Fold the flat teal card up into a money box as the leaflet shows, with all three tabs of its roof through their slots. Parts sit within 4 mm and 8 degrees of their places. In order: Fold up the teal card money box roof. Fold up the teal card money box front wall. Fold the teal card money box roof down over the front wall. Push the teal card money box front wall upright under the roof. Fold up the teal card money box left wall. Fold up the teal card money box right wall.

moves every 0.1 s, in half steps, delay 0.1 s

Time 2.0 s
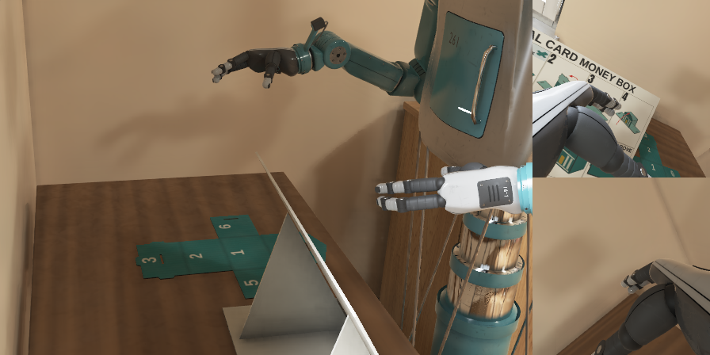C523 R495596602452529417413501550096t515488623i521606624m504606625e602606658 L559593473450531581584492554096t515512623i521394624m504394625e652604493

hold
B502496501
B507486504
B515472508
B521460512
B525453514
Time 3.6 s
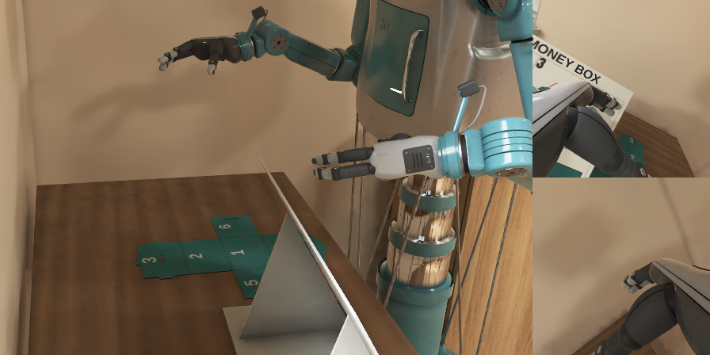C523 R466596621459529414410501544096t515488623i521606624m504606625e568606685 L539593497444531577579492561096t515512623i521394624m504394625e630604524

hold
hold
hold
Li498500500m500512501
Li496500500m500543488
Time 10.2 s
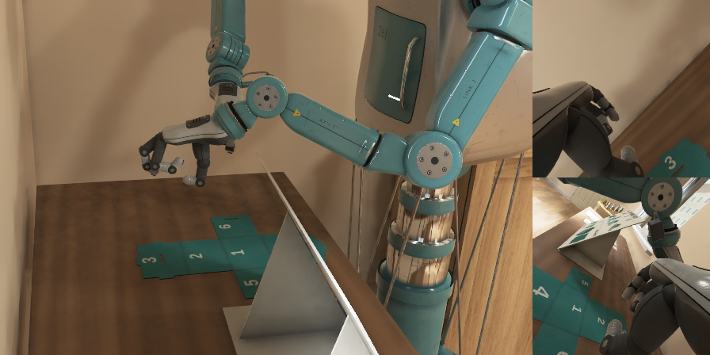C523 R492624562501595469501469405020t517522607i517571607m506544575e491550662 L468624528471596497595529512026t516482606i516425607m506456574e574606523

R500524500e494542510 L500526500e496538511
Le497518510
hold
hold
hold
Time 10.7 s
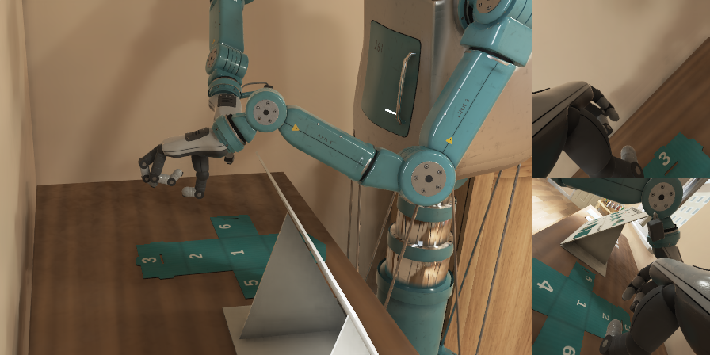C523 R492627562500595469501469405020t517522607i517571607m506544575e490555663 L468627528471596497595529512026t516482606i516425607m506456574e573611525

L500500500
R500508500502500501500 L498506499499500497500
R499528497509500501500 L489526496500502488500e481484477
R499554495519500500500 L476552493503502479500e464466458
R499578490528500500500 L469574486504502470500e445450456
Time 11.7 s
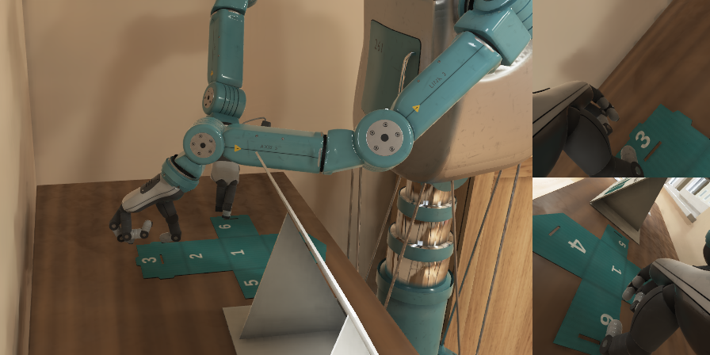C523 R492653561500600498501498400020t517522607i517571607m506544575e493552635 L459651523506600501599494510026t516482606i516425607m506456574e554596520

R498534499 L499540502499500497500
R499528502 L501530503
R500518500 L501518503
R500512500 L502510501
hold
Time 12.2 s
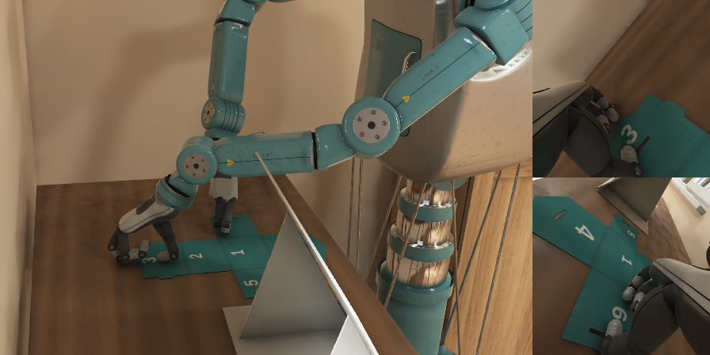C523 R491660560500600500501500400020t517522606i517571607m506544575e496555627 L459659524509600500599491510026t516482606i516425607m506456574e549593525

Ri499501502
hold
R498512508i499502502 L498502503
R495512520t500500501 L493500512
R491512532 L491500520i500499501
R489512538i499501502 L491500520
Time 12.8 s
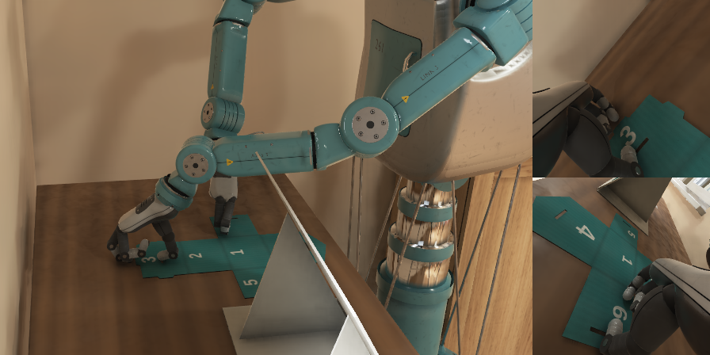C523 R491660563500600499501499400019t517524606i517572607m506544575e495555630 L458659526509600500599491510026t516482606i516425607m506456574e548592526

R492512537 L492500521
R492512537t500498502 L493502519
R493512531t500497502 L495502516
Ri500500503
hold
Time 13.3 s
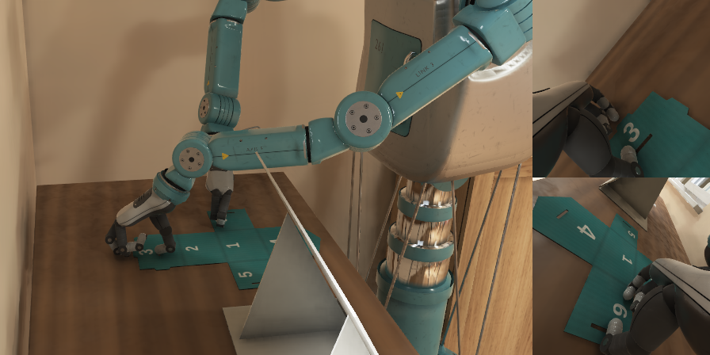C523 R489659569500600499501499400019t517524606i517573607m506544575e493555636 L457659530509600500599491510026t516482606i516425608m506456574e546591529

Rt500497501
Ri499499502
Rt499497501
L500502500
R500514504 L502504504500502500500
R501514503 L507506509
Rt500498500 L509506508
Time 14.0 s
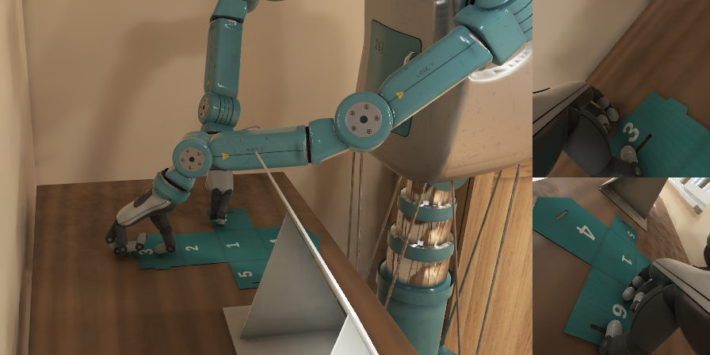C523 R489659568500600499501499400021t516521607i517571608m506544575e493555636 L457659530508600500599492509026t516482606i516424607m506456574e547592529

L509504505i499500501
Rt500499500i499501501 L506504501
hold
Rt500501500
L503504499i500501500
Rt500501501 L503498499
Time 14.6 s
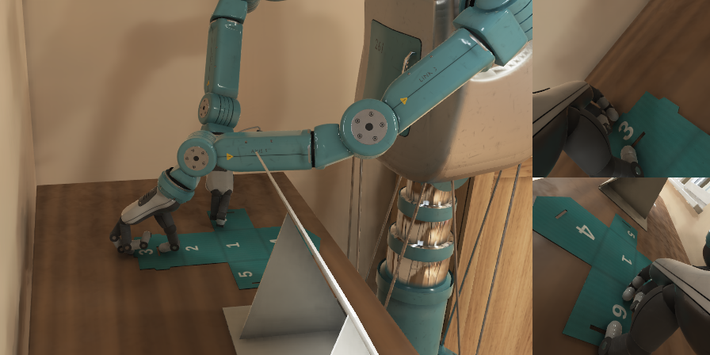C523 R489659568500600499501499400022t517521606i517571607m506544575e493555636 L458659531508600501599492509026t516482606i516424608m506456574e549594528

L503492499i500502500
L500478500
Ri499501502 L502466501500500504500i500503500
Rt500501501 L508456502500500507500i500504499
L514452504500502507500
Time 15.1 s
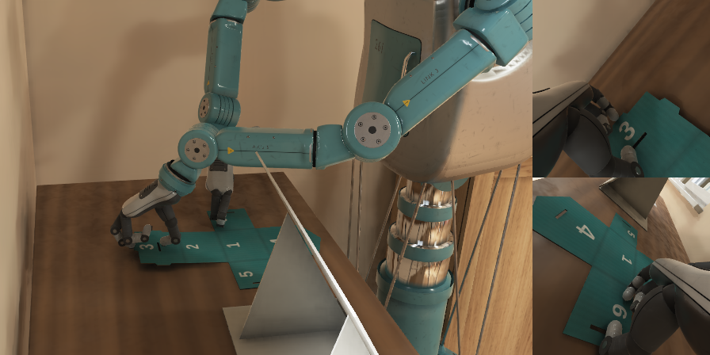C523 R489659568500600499501499400021t516521606i517572607m506544575e493555636 L459654531506600500599494509027t516482606i516423609m506456574e553597525

L520446505499502506500
L527446509499500506500
L533448510499500506500i500504498e532516470
Rt501502500 L540450512500500507500e535512465
L548450512500500507500i500504499
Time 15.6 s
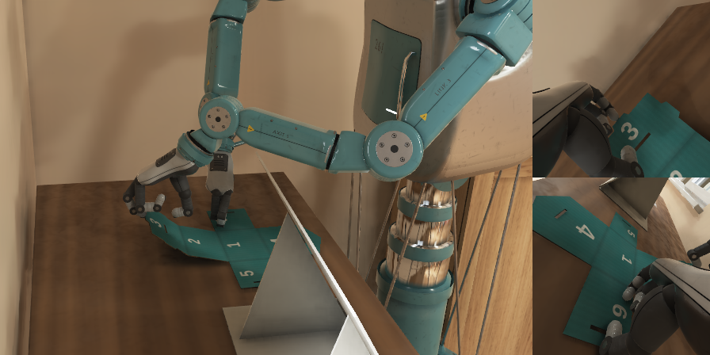C523 R489659568500600499501499400021t516521606i517572607m506544575e493555636 L466639533499600499600501509026t516482606i516424607m506456574e561601518

L557450517499502509500
Ri499502502 L568454519499502509500
L577460520500500512500
L585470522499500513500
L588482524497500512500
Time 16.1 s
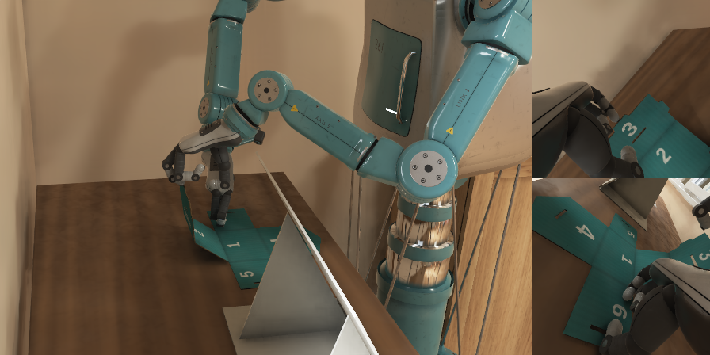C523 R489659568500600499501499400020t517522606i517572607m506544575e493555636 L481627537490599499599510508025t516482606i517427607m506456574e573606513

Rt501501501 L590496525499500509500i500500499
Ri499502503 L588510524499500509500i500499500
L585524522499500509500
L577532520500500507500
L562540518500500504500
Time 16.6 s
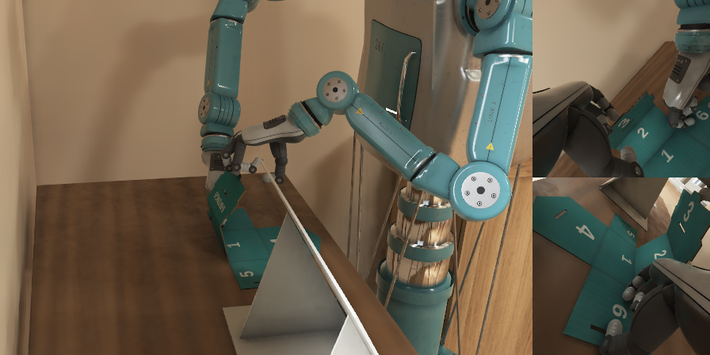C523 R489659568500600499501499400020t517523607i517572608m506544575e493555636 L504627544479598498597521508025t516482606i517426607m506456574e596613511

Rt501500500 L546548513498500503500i499499501
L528550507e547498500
L514550504
L503550502501500498500
L504546500
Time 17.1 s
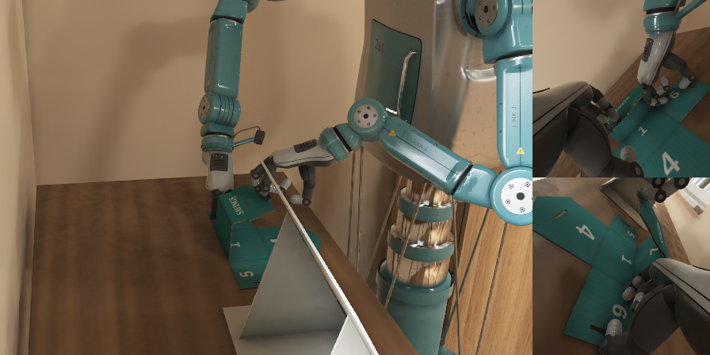C523 R489659568500600499501499400020t517522606i517571608m506544575e493555636 L515638546476597497597524508026t516482606i516425608m506456574e611613512

L523532504501500503500
L544524512499502506500i500500499
L554530523499506497500
Ri499503502 L553540529501510487500
L548544529501512479500
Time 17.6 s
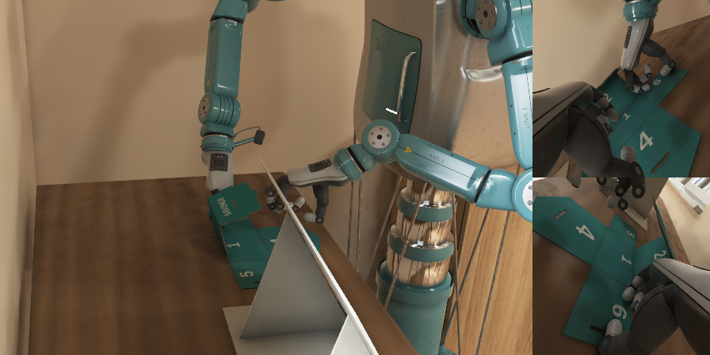C523 R489659568500600499501499400020t517522606i517571608m506544575e493555636 L525648550477597498597523506026t516482606i516425607m506456574e622612513

L540542523501510479500
Rt500499501 L522534513501506482500
L507526504500502484500e480504495
L498514499
L498504499500500496500
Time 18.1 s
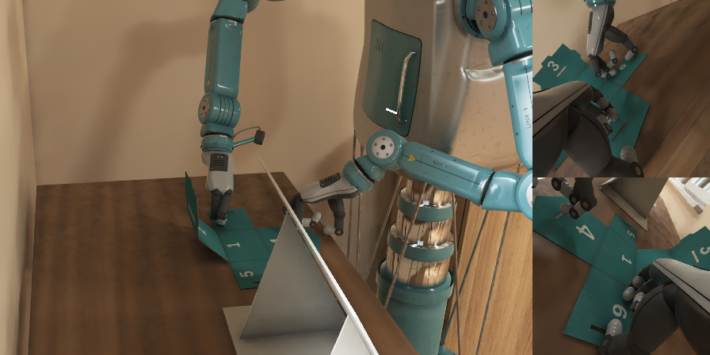C523 R489659568500600499501499400020t517523606i517572607m506544575e493555636 L533657554491600499600509500026t516482606i516425607m506456574e622612513

Ri499503503
hold
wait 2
L497502501
hold
Ri499504503
